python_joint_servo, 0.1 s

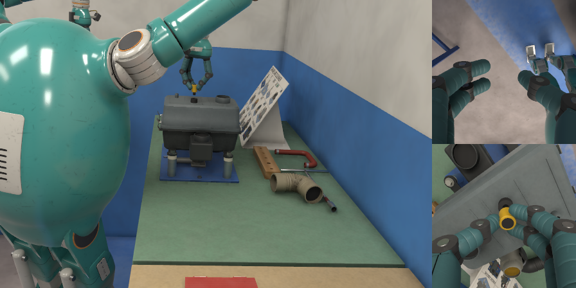R joints 135 69 -117 114 -57 70 146, 391 -190 284, 0 2 -100, 0 100 2, 6, tips 0 -11 145, 12 13 146, -12 10 146. L joints 96 79 -61 108 -71 105 -50, 402 277 335, 1 4 -100, -25 -97 -4, 30, tips 0 24 146, 12 -23 146, -12 -23 146. Torso joints 486. Base. Camera -873 -826 572, 87 38 -32, 42 -90 7
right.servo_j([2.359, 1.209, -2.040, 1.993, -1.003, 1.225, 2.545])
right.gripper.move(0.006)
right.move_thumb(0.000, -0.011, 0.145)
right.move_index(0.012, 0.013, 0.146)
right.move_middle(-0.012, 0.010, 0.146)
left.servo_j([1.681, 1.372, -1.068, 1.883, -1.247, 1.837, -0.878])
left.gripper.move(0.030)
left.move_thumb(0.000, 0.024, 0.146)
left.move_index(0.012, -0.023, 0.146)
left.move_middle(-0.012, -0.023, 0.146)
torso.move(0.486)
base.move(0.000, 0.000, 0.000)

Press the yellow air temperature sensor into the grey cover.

right.servo_j([2.342, 1.222, -2.042, 2.004, -1.010, 1.199, 2.544])
right.gripper.move(0.000)
right.move_thumb(0.000, 0.005, 0.138)
right.move_index(0.012, -0.001, 0.140)
right.move_middle(-0.012, -0.003, 0.140)
left.servo_j([1.681, 1.373, -1.067, 1.884, -1.246, 1.837, -0.878])
left.move_middle(-0.012, -0.024, 0.146)
